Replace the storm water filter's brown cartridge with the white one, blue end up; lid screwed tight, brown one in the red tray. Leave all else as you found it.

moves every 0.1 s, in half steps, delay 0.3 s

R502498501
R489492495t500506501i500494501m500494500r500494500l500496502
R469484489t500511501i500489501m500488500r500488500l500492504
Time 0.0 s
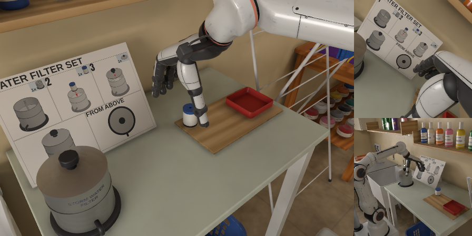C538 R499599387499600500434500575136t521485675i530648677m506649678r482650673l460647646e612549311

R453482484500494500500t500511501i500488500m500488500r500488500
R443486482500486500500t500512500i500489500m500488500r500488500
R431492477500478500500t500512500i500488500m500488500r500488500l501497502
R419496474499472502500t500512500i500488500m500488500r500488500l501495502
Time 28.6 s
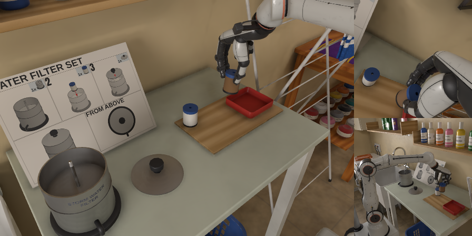C538 R542613449499600499456500590035t521538676i533591677m508598678r486561580l469559572e599548325

R553550546502512497500
R530550527503506499500
R514544511
R504526500
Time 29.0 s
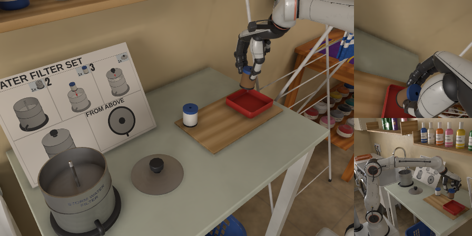C538 R559619464499600499468501595035t521538676i533591677m508599678r486561580l469559572e598549334

R499508497
hold
R499496497501500498500
hold
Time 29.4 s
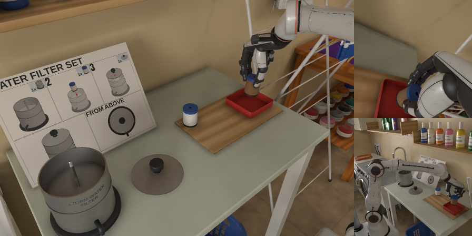C538 R563629468499600500470500595035t521538676i533591677m508599678r486561580l469559572e598550337

hold
hold
hold
R498498499
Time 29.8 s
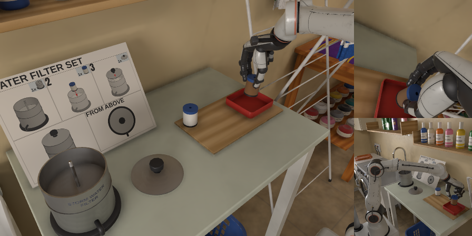C538 R563629468500600500470500595035t521538676i533591677m508599678r486561580l469559572e598550337

R497498498
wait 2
Ri499495499m500482493
hold
R501508498
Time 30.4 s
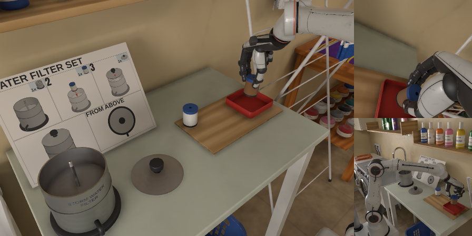C538 R562629468500600500470500595035t521538676i533591677m508599678r486561580l469559572e597550337

R501526498
R501540498
R501546498
R501542498
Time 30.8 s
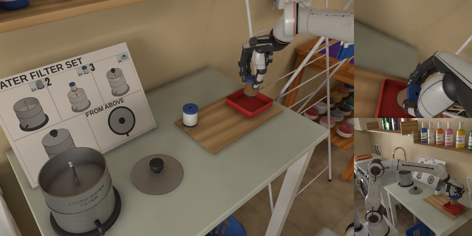C538 R562631468500600500470500595035t521538676i533591677m509599678r486561580l469559572e597550337

R501530498
R499516497
hold
R502504497
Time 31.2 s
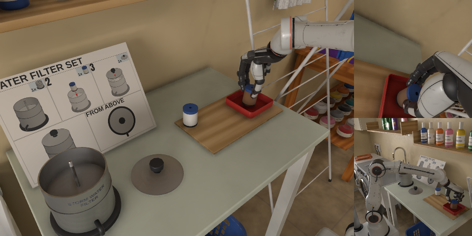C538 R563640468500600500470500595035t521538676i533591677m509599678r486561580l469559572e597550339

hold
hold
R501502498
Rt500512497i500498499m500490497
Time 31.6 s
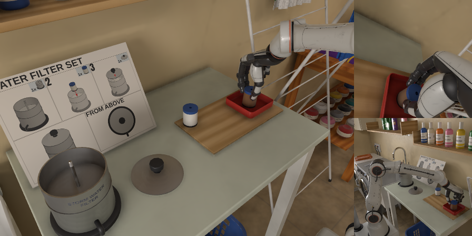C538 R562642467500600501470499595035t521538676i533591677m509598678r486561580l469559572e597550339

R501500498t501500500i500499500m500499500
R503498499t500499500i500501500m500501500
R503496499t500499500i500502500m500502500
R501480498t499499500i500503500m500502500
R499452497t500498500i500503500m500502500
R485438490500498500500t500492500i500511501m500508500r500500504l501498505
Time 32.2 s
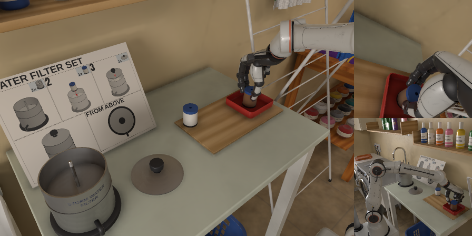C538 R563641468500600500470500595039t521536676i533592678m509600678r486561580l469559572e597550339

R458444480500492500500t500486500i500516501m500512500r500499506l500498504
R432466468500486500500t500489500i500513500m500508500r500495507l501498508
R414486459500484500500m500502500r500498507l501499504
R404500453500482500500i500502500r500501505
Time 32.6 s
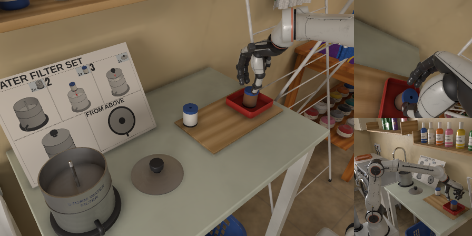C538 R560632466500600500469500595052t521530676i533601678m509607678r486560582l469558575e597550337

R404506453499482502500r500501505l500500502
R404504453499482502500
R406504454499482502500l500500502
R406504454499482502500r500499501l501500502
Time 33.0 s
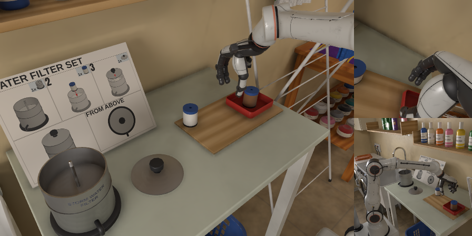C538 R541630457501600501457499590068t521521676i533611678m509612678r486559590l469556580e596549333

R409504456499482502500l501500502
R419504460499484502500l501500502
R442502472498488503500
R464500482498492503500l500499501
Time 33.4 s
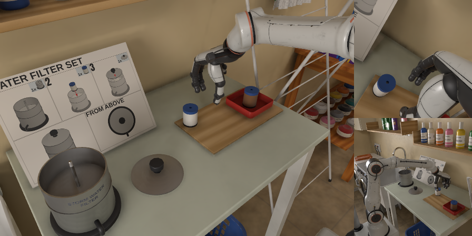C538 R520631447501600501445500584068t521521676i533611678m509611678r486557593l469556583e593549333

R487500491
hold
hold
hold
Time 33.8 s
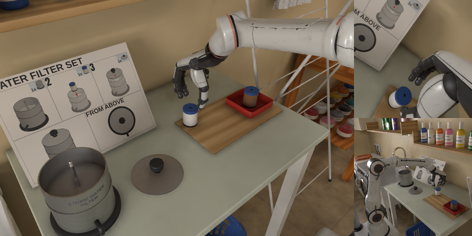C538 R509631442501600500439500579068t521521676i533611678m509611678r486557594l470555585e590550334

hold
R503498499
hold
R503498499
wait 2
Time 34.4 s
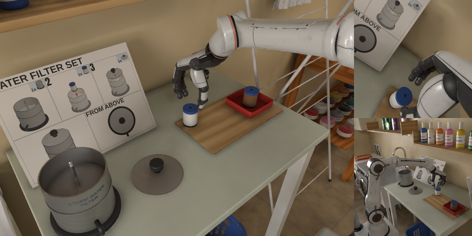C538 R509631442500600500439500579068t521521676i533611678m509611678r486557594l469555585e590550334

R502514501t500503501i500497500m500497500
R502530501t501503500i500498499m500498499
R500540500t501512499i500494499m500494499r500500497l501501497
R500538500t500502500i500499500m500499500r499500500l501500500
R500532500t500508499i500495500m500496500r500500499l501500499
R501524498t499496500i500501500m500501500r500500502l500500502
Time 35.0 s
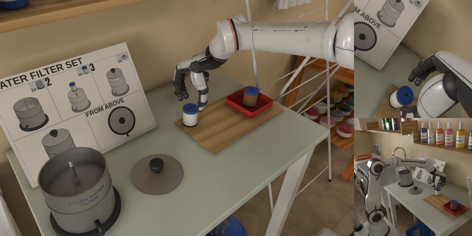C538 R509635442500600500439500579064t521523677i533609678m509609678r486557594l469555585e590550335

R501512498m500501500l500500501
Rt500495501
hold
hold
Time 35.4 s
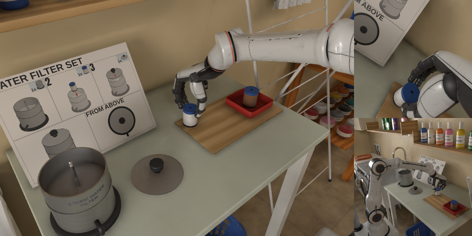C538 R508642442500600500439500579054t521530676i533605678m509606677r486557593l470555584e589550336

Rt500506500i500495501m500495501
Rt500512500i500490501m500490501
Rt500513500i500488500m500488500
Rt500501499i500498499m500499499
Rt501506498i500498499m500500499r500500498l501500499
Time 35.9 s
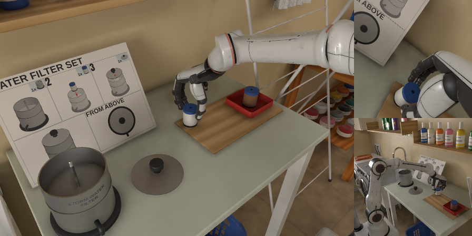C538 R508643442500600500439500579054t521528677i534604678m509604678r486557594l470555585e589550336

Rt502517495i499493498m500495497r500500496l501500496
Rt502527493i498488497m500489496r500500496
Ri498487497r500500496l501501496
R502486501t502526494i498485497m500488497r500500496l501501496
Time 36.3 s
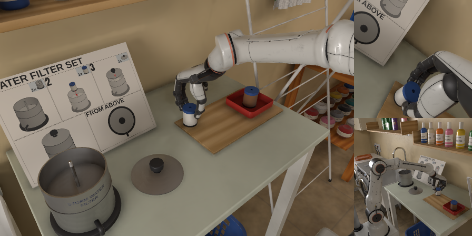C538 R508643442500600500439500579043t521534676i534598678m509599677r486557593l470555584e589550336

R500468500r500500496
R501450498r500501496l500501497
R499434497r500501496l500501497
R493420488
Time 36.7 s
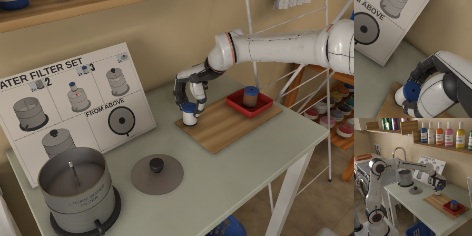C538 R509641442500600499439500579039t521536676i533598678m509597677r486557587l470556578e589550336

R481412474r499501497l500501497
R467420455500494500500
R452434438500484500500m499488496r499502498l500501498
R443452425500480500500
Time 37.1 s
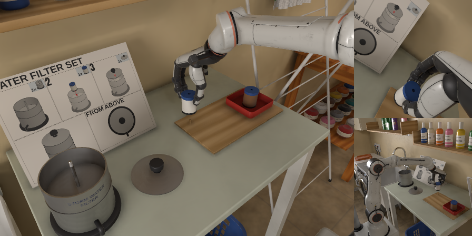C538 R507627440500600500439500579039t521537676i534598678m509597677r486558583l470557575e591550334

R439462421500480500500
R439466421500482500500r500502499l500501499
R436466418497482501500
R438466419497482501500
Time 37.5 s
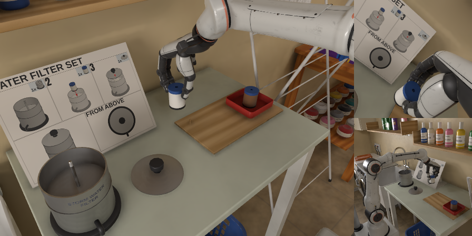C538 R496614427500600501431499572039t521537676i533598678m508597677r486559580l469559573e592549329

R438468422499482502500
R437468421499482502500
R438468419497482501500
R438468419497482501500
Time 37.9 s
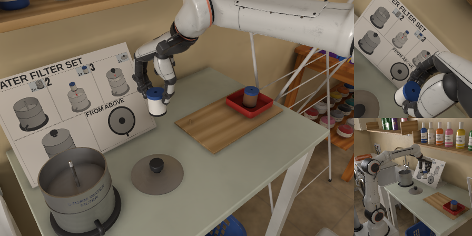C538 R482607409501600501422500562039t521537676i533598678m508597677r486561580l469560572e592549326

R438470419499480502500
R436474418499480502500
R436478418498482503500
R436484418496484502500
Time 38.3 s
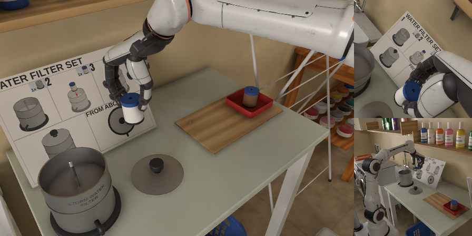C538 R468600391501600501414500551039t521537676i533598678m508597677r486561580l469560572e588549326

R438488419497484501500
R438492419499484502500
R439496421499484502500
R448500433498484503500
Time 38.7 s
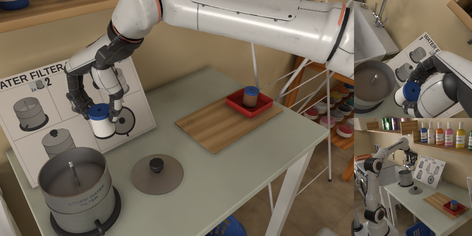C538 R454596373501600501408500539039t521537676i533598678m508597677r486561580l469560572e582550326

R467508455498490503500
R485508476498494503500
R495504492
hold
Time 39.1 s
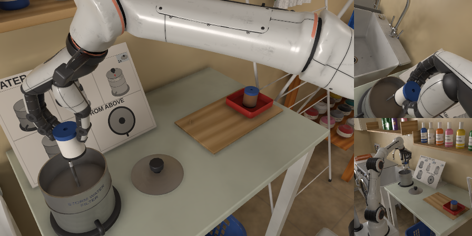C538 R441597357501600501404500528039t521537676i533598678m508597677r486561580l469560572e573553326

hold
R504496500
hold
hold
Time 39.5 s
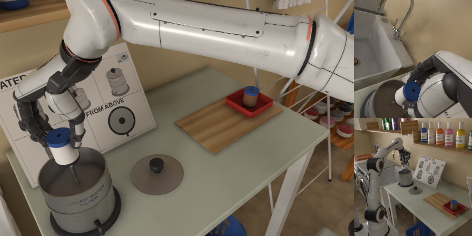C538 R440598355500600500404500526039t521537676i533598678m508597677r486561580l469560572e572553326

R504496500
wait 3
R504496500
R504498500
R504500500
R504504500
R504506500
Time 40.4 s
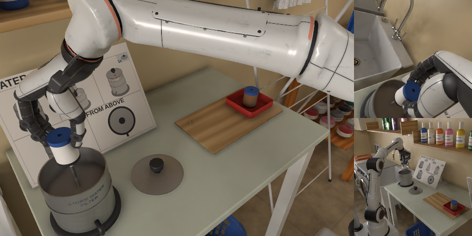C538 R440598355500600500404500526039t521537676i533598678m508597677r486561580l469560572e572553326

R503506499
R503506499
R503506499
R503506499
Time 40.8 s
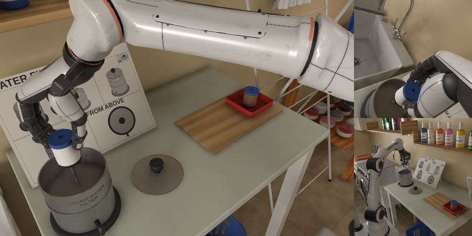C538 R440599355500600500404500526039t521537676i533598678m508597677r486561580l469560572e573553326

R504506500
R504508500
R503508499
R503504499t501525493m500488495
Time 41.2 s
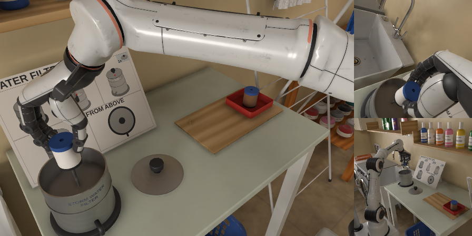C538 R440601355500600500404500526039t521537676i533598678m508597677r486561580l469560572e573553326

hold
hold
R503516499
R504536500
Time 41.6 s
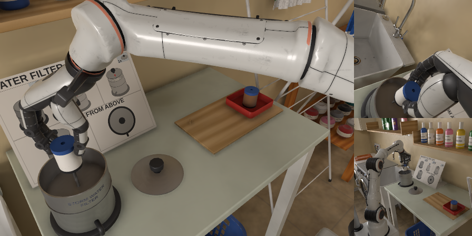C538 R440603355500600500404500526039t521536676i533598678m508597677r486561580l469560572e573552326

R504546500
R504542500
R504544500
R504544500
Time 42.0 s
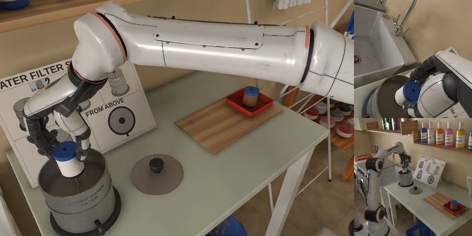C538 R440609355500600500404500526039t521536676i533598678m508597677r486561580l469560572e574552325

R504536500
R503526499
R503512499
R504502500
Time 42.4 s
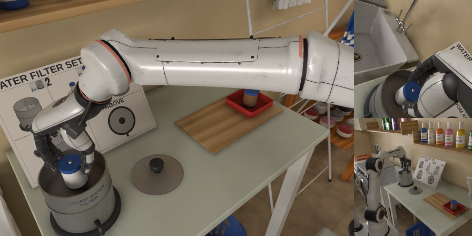C538 R440619355500600500404500526039t521536676i533598678m508597677r486561580l469560572e575552325

hold
hold
Rt501519495i499489497m500491497
R503498499t500506499i500496499m500497499
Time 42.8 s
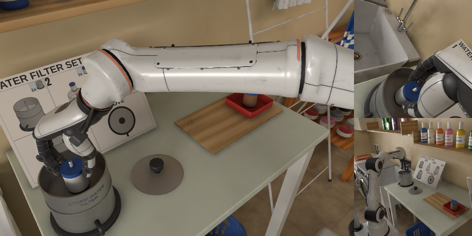C538 R440621355499600500404499526039t521536676i533597678m508596677r486561580l469560572e575552325

R503494499t500499500i500501500m500501500
R503488499t500499500i500501500m500501500
R503468499t500499500i499502500m500502500
R506444502t500499500i499502500m500502500
R519428512t500495500i500506500m500506500r500499502l500499502
R535428523t500490500i500511500m500511500r500498506
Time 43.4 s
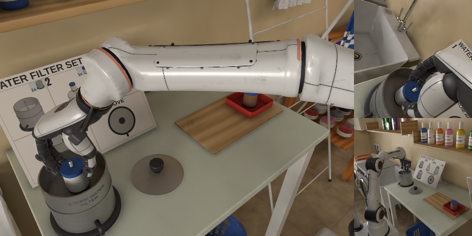C538 R441620355500600500404500527044t521534676i534599678m508598677r486561580l469560572e575552325

R558454540i500508500m500508501r500498505l501497507
R576482551t501495500i500503500r500498509l502496506
R585498557l501498507
R586500558r500499506l501500505
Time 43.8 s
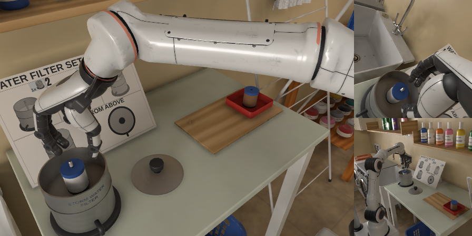C538 R445606359499600500404499526061t521526677i533609678m508608677r486559584l468559574e577551325

R584506559l500501504
R584516559r500500502l501500502
R578534553m501500500
R570552547
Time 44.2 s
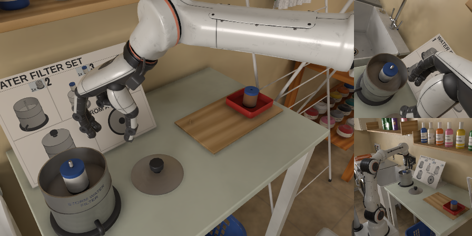C538 R463606371498600500404499526065t521523677i533610678m508609678r486557592l470556583e589549323

R554570537l500500501
R539584528
R525592516
R513590509
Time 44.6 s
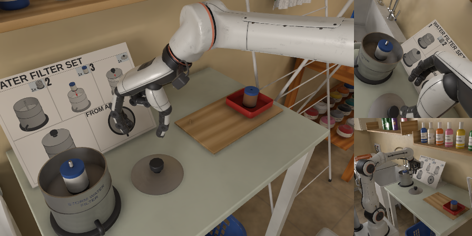C538 R479615383498600500404499526065t521523677i533610678m509609678r486557593l470556584e598548320

R506570502501500498500
R503548499
R503522499
hold
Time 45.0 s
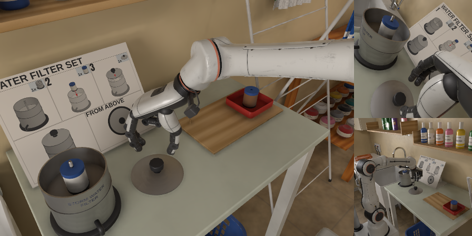C538 R483634386500600500404500526065t521523677i533610678m509609678r486557594l470556585e598548321

hold
hold
hold
R500500500
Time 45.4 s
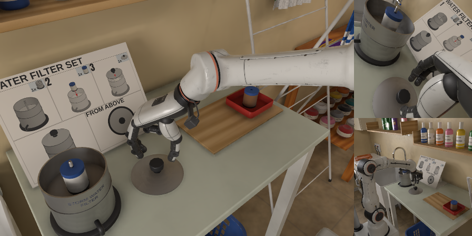C538 R483639386500600500404500526065t521523677i533610678m509609678r486557594l470556585e596548322

R498500499
hold
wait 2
R503518499t500505500i500495500m500495500
R504536498
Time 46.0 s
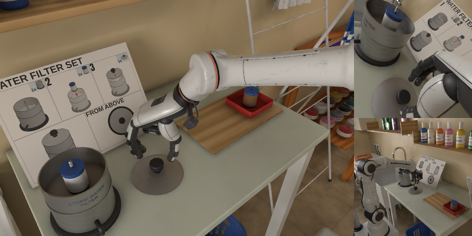C538 R483639386500600500404500526065t521523677i533610678m509609678r486557594l470556585e596548322

R506540499t500505500i500494500m500495500
R506528499t500504500i500495500m500495500
R503516499t500504500
Rt500501500m500499500
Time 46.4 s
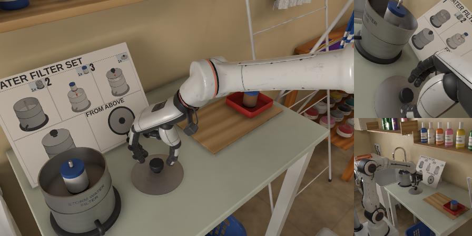C538 R483644386500600500404500526056t522527677i533605678m509605678r486557594l470556585e595548322

Rt500507499i500495499m500496499r500500498l501500498
Rt500501500i500499500m500499500r500499500l501500500
Rt500501500i500498500m500498500r500500501
R503498499t499505500i500493500m500493500l500500501
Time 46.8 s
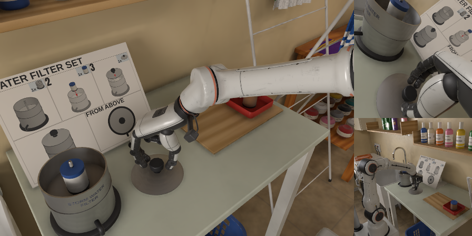C538 R483647386500600500404500527048t522531677i533601678m509601678r486557594l470556585e595548323

Rt500511500i500489500m500489500
Rt500510500i500495500m500495500
Rt500503499i500499499m500499499r500500499
Rt501513496i499494498m499494497r500500496l500500497
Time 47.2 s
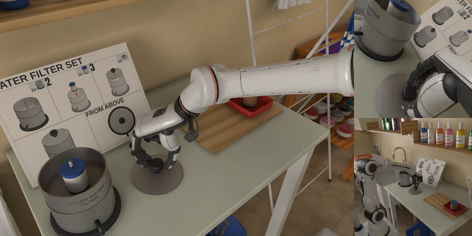C538 R483647386500600500404500527036t521537676i533594678m509595678r486557594l470556585e595548323

Rt502523492i498488496m499489495l501500496
Rt503526492i498487496m499487495r500500496l501501496
R502494501t503527492i498485496m499486495r500500496l501501496
R502470501r500500496
R502438501t502526492r500501496l500501497
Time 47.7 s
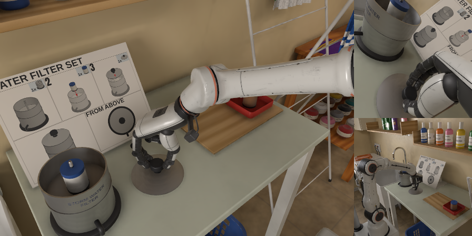C538 R484647386500600500404500527032t521540676i534592678m509593678r486557591l470556582e595548323

R502410501m500487495r500501496l500501497
R503396499
R501390498r499501496l500501497
R497390498
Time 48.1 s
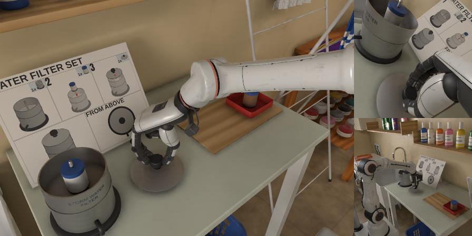C538 R483641386500600500404500527031t521540676i534592678m508592677r486557586l470557578e596548322

R485394490
R471402479t502527492r500502498l500501498
R450420463
R430444450
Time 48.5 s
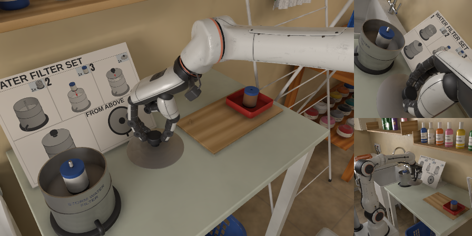C538 R483618385499600500404499527031t521540676i534592678m509592677r486558581l469559574e600548319

R418470443
R416488441
R413496439
R411496438
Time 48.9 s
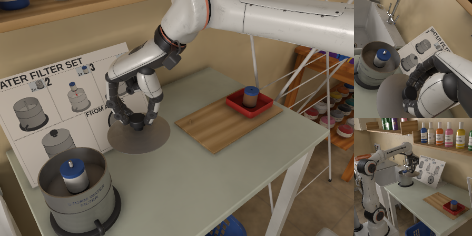C538 R472601378500600500404500526031t521540676i534591678m509592677r486560579l469560572e595548322

R416498441
R421500445
R444510462
R467518477
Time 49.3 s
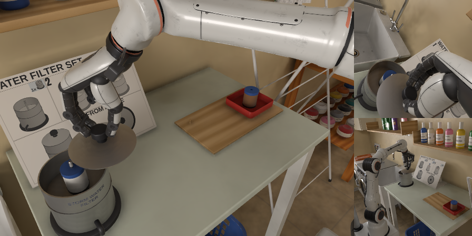C538 R453600365501600500404501526031t521540676i534591678m509592677r486560579l469560572e582550325

R491512492
hold
hold
hold
